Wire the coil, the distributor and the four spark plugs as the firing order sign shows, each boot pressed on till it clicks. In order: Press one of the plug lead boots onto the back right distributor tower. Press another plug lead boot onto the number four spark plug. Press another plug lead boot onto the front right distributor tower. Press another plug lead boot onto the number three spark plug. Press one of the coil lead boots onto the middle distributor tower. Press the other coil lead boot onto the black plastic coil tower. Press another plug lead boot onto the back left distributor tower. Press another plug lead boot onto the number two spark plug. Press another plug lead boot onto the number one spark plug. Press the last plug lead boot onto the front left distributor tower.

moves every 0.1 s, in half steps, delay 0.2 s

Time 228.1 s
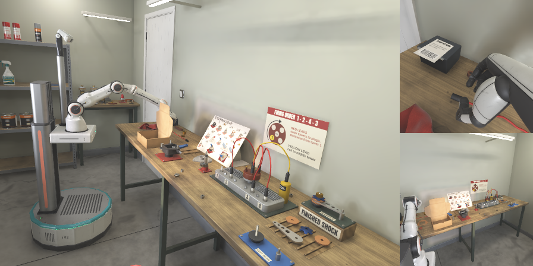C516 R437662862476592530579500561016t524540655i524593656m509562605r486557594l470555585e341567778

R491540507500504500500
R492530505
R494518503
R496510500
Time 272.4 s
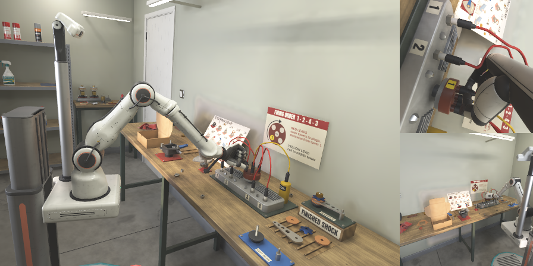C516 R582638575590543492511495599000t521552653i526582655m509564590r486560580l469560573e446541525

R500494500
hold
hold
Rt506530483i506471482r499501499
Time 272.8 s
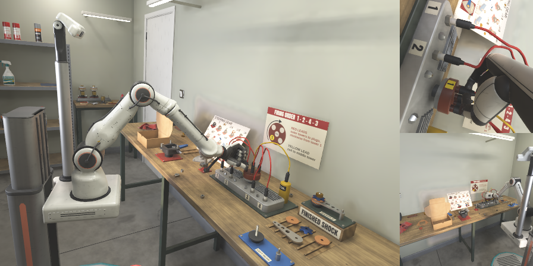C516 R582637575589544492511496599000t523551654i526581656m509564590r486560580l469560573e446540525

Rt504521489i504480488m500499503r500500502l501499502
Rt503503498i501497497m500499508r500499505l502496505
Rt501490500i498510500m500498514r500497511l501497510
Rt501488501i497513501m500498511r500498507l501498508
Rt500488501i497513501m500500508l500499505
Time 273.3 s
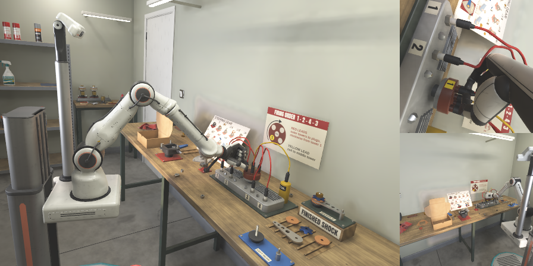C516 R582637575590544492511496599001t524550654i527582655m509562595r486559584l470557576e446540525

Rt500495501i499505501r500500503l500500503
Rt500500501l500500502
Rt500502500i500498500r500500503
Rr500500502
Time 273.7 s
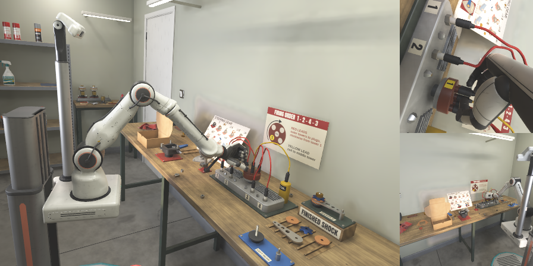C516 R582637575590544492511496599019t524538655i524595656m509562605r486557591l470556584e446540525

hold
hold
R492496499
R484494500
R471488495
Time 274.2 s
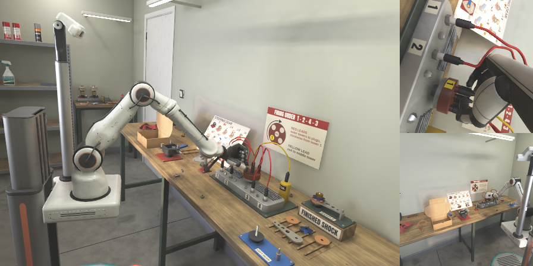C516 R582637575590544492511496599017t524540655i524594657m509562605r486557593l470556584e445540525

R462484486
R460478468
R463476452
R467470435
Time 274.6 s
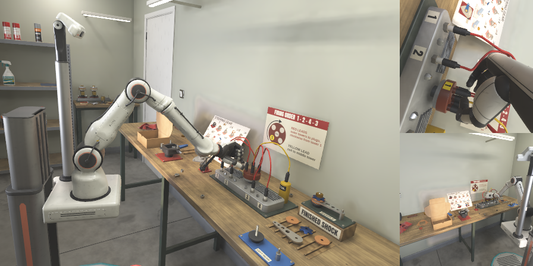C516 R575634572590543492511496599017t524540655i524594657m509562605r486557593l470556584e439535523

R470468425
R469466419
R468462423499500506500
R461454434499500512500
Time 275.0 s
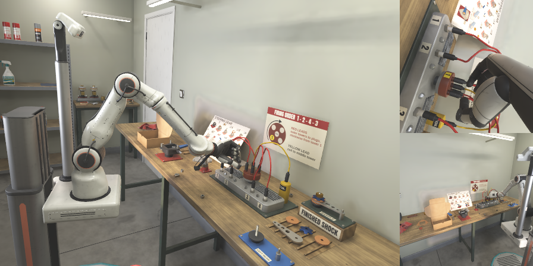C516 R567627557590543492511495599017t524540655i524594656m509562605r486557593l470556584e430530516

R452448443500502516500
R446444451498502520500
R443442458499502524500
R443440458499502526500
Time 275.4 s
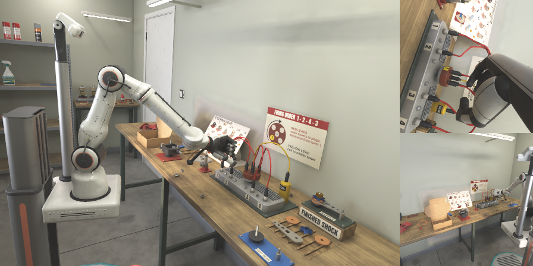C516 R557617545585552493510497599017t524540655i524594656m509562605r486557593l470556584e415524512

R443442460499500526500
R446444462499502526500
R448448463499502524500
R458456468498502520500
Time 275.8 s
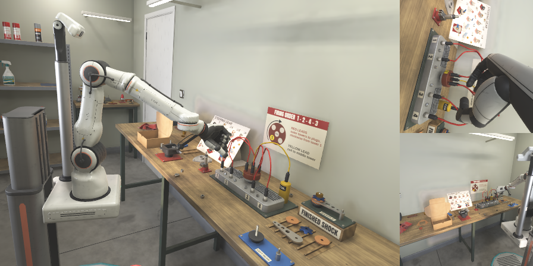C516 R544605537574566493510498599017t524540655i524594656m509562605r486557593l470556584e400521511

R472472479500502516500
R487484489
R495494494498500504500
hold
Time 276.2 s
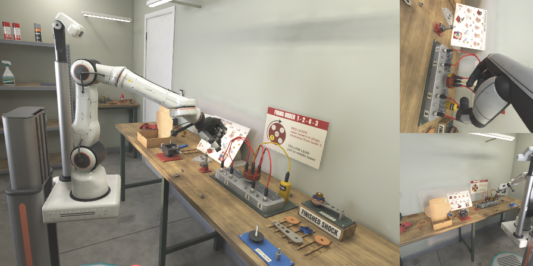C516 R537599533567574493511499599017t524540655i524594656m509562605r486557593l470556584e395521511

hold
hold
hold
hold
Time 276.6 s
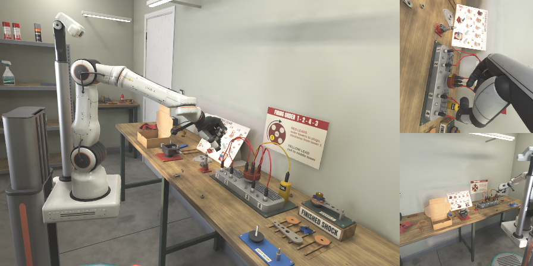C516 R537599533566574493511500599017t524540655i524594656m509562605r486557593l470556584e395521511

hold
hold
hold
hold
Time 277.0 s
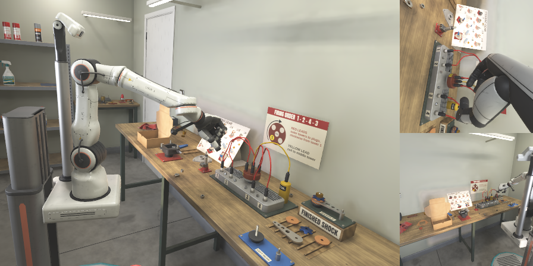C516 R537599533566574493511500599017t524540655i524594656m509562605r486557593l470556584e395521511

hold
hold
hold
hold
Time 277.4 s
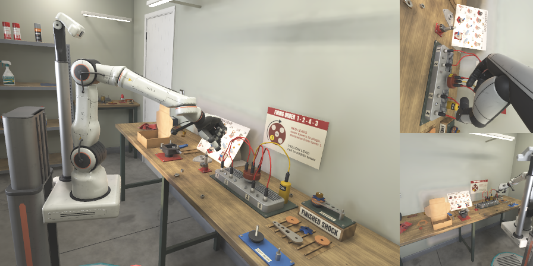C516 R537599533566574493511500599017t524540655i524594656m509562605r486557593l470556584e395521511

done
